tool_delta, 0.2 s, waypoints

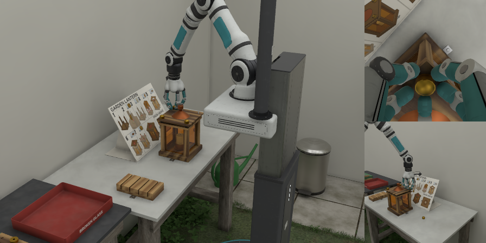R -44 852 2118, 0 100 0, 83 0 -56, 30, tips 0 -25 147, 22 -5 146, 15 16 146, -14 18 146, -24 -4 146. Base. Camera 1073, 0 41 91, 100 1 0

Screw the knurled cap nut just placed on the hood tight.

R500501496500500500506t500499499i503498501m501506500r499503501l499497501 B500500500
